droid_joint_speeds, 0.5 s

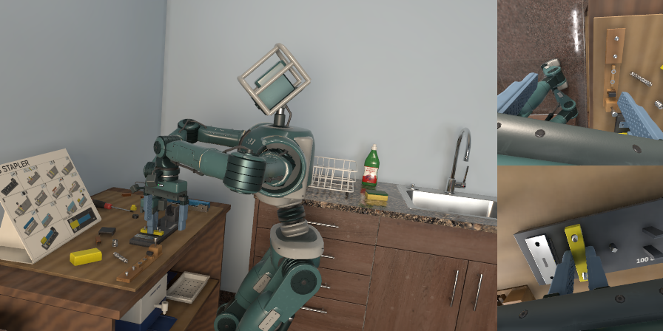R joints 96 9 -114 90 -84 68 -88, 436 5 44, 0 -1 -100, -25 -97 1, 17. L joints 115 73 -108 126 -81 90 -69, 353 297 179, 0 -1 -100, 86 -51 0, 110. Torso joints 386. Base. Camera 185 1453 577, -4 -98 -19, -100 3 9

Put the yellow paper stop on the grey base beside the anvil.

[-0.01, 0.00, -0.01, -0.01, -0.01, -0.01, 0.00, 1.00, 0.00, 0.00, 0.00, 0.00, 0.00, 0.00, 0.00, 0.00, 0.000, 0.000, 0.000, 0.000]
